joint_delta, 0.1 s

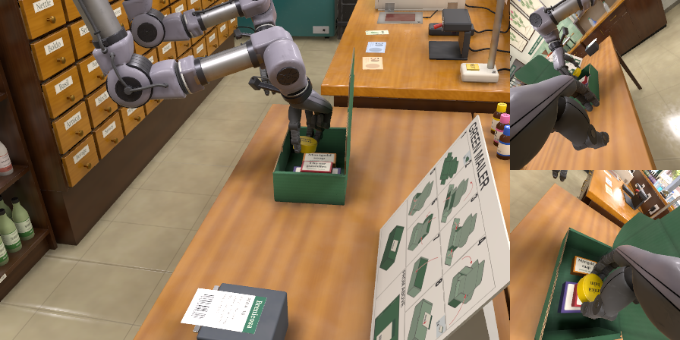R joints 9 -1 96 21 -84 -52, 484 -207 950, -3 -13 -99, 61 78 -12, 47, tips 15 14 124, 23 77 126, 5 76 125, -12 42 56, -28 40 51. L joints 6 -1 99 46 -97 -82, 426 127 959, 9 -17 -98, 1 99 -16, 50, tips 15 -14 124, 23 -79 125, 5 -79 125, -11 -40 66, -27 -38 60. Torso joints 641. Base. Camera 352 -1289 1504, 1 87 -49, 100 -5 -6

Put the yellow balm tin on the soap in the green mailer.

R538475454548498363485t501510499i500495499m500495499r500500500l500500500 L500501500501500500500t500501500i500500500m500501500r500500501l500500499 B500500500
